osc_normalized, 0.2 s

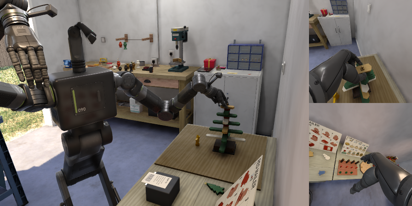R 439 -262 603, 0 0 -100, 100 0 0, 96, tips 15 -12 123, 21 106 124, 4 106 125, -13 107 122, -28 104 102. L 342 667 276, 53 31 -79, 51 -86 0, 17, tips 16 -25 124, 15 -69 125, 7 -45 63, -10 -43 56, -22 -41 51. Base. Camera 1117 -381 739, -77 55 -33, 60 80 -4

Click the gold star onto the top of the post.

[0.000, 0.000, 0.000, 0.000, 0.000, 0.000, -1.00, 0.000, 0.000, 0.000, 0.000, 0.000, 0.000, 0.000, 0.000, 0.000, 0.000, 0.000, 0.000, 0.000, 0.000, 0.000, -0.036, -0.020, 0.057, 0.000, 0.000, 0.000, 0.52, 0.000, 0.010, 0.000, 0.002, -0.015, 0.001, 0.000, 0.000, 0.041, 0.001, 0.004, 0.025, -0.003, 0.011, 0.030, 0.000, 0.000, 0.000]
